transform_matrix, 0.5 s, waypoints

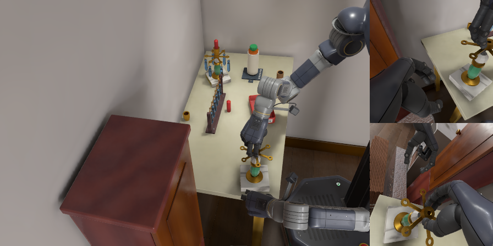R 457 75 194, 1 0 -100, 58 81 1, 20, tips 15 28 124, 24 63 125, 6 64 125, -10 43 56, -22 42 51. L 473 242 142, -20 -50 -84, -92 38 -1, 43, tips 15 -18 124, 24 -76 125, 6 -76 125, -10 -40 66, -22 -39 60. Base. Camera 645 855 1215, 5 -68 -73, -99 5 -11
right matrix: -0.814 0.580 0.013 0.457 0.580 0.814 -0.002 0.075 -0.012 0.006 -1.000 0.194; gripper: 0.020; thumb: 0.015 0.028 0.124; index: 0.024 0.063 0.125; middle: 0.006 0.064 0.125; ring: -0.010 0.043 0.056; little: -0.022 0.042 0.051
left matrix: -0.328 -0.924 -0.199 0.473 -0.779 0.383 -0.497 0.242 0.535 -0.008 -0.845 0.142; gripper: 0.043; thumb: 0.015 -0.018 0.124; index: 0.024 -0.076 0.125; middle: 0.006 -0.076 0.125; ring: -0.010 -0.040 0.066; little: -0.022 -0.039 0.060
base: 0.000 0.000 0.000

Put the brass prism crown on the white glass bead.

right matrix: -0.814 0.580 0.013 0.456 0.580 0.814 -0.002 0.075 -0.012 0.006 -1.000 0.172; gripper: 0.005; thumb: 0.016 0.042 0.120; index: 0.023 0.057 0.123; middle: 0.006 0.057 0.122; ring: -0.011 0.042 0.056; little: -0.021 0.041 0.051
left matrix: -0.328 -0.924 -0.199 0.473 -0.779 0.383 -0.496 0.242 0.534 -0.007 -0.845 0.142; thumb: 0.014 -0.017 0.124
